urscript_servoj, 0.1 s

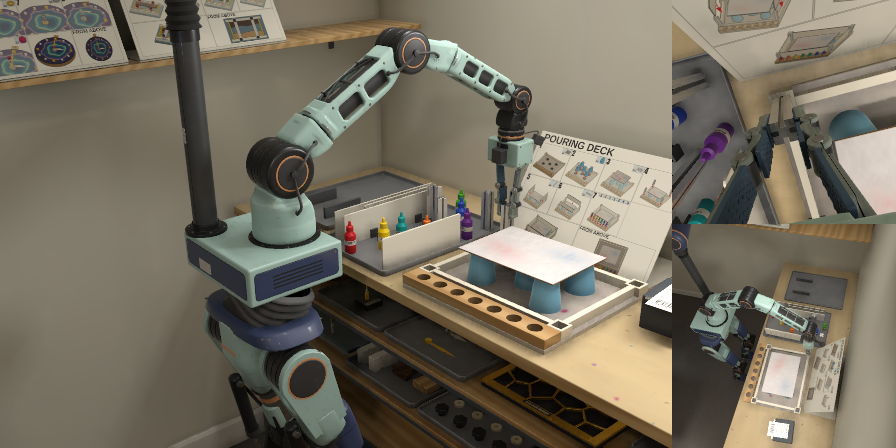R joints 5 52 -1 68 1 60 -7, 653 -59 972, 1 0 -100, 2 -100 0, 23. Torso joints 428. Base. Camera -726 -1227 1647, 55 75 -37, 80 -60 -4
servoj([0.0862, 0.9052, -0.0153, 1.1912, 0.0168, 1.0397, -0.1239])
rq_move(212)
set_torso([0.428])
set_base([0.000, 0.000, 0.0000])

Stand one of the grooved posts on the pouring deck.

rq_move(188)
set_base([0.000, 0.000, 0.0001])
